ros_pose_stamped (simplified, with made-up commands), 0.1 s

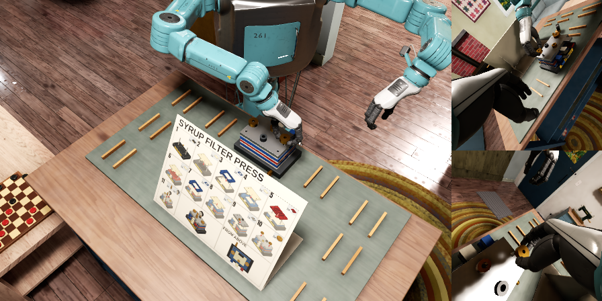R 605 -35 148, 0 -1 -100, 56 83 0, 24, tips 15 27 124, 24 66 125, 6 65 125. L 620 219 210, 0 0 -100, -41 91 0, 34, tips 15 -22 124, 21 -71 125, 4 -71 125. Base. Camera 1297 -248 1012, -61 3 -79, 10 99 -3
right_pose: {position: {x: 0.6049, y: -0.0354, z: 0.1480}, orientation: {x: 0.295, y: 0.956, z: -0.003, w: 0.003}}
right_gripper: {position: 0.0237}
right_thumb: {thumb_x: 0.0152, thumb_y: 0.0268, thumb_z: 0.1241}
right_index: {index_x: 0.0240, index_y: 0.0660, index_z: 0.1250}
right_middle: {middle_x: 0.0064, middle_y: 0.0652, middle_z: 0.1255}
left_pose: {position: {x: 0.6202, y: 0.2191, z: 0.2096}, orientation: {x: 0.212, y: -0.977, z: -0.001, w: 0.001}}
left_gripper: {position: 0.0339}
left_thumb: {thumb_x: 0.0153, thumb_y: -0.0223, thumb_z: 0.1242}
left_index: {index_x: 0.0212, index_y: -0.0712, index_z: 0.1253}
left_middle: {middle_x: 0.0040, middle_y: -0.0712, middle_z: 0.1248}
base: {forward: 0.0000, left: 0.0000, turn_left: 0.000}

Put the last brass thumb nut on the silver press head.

right_pose: {position: {x: 0.5992, y: -0.0310, z: 0.1410}, orientation: {x: 0.292, y: 0.957, z: -0.001, w: 0.004}}
right_gripper: {position: 0.0092}
right_thumb: {thumb_x: 0.0162, thumb_y: 0.0396, thumb_z: 0.1211}
right_index: {index_x: 0.0229, index_y: 0.0605, index_z: 0.1236}
right_middle: {middle_x: 0.0062, middle_y: 0.0586, middle_z: 0.1225}
left_pose: {position: {x: 0.6202, y: 0.2189, z: 0.2096}, orientation: {x: 0.212, y: -0.977, z: -0.001, w: 0.001}}
left_gripper: {position: 0.0340}
left_thumb: {thumb_x: 0.0154, thumb_y: -0.0220, thumb_z: 0.1242}
left_index: {index_x: 0.0212, index_y: -0.0713, index_z: 0.1252}
left_middle: {middle_x: 0.0041, middle_y: -0.0707, middle_z: 0.1247}
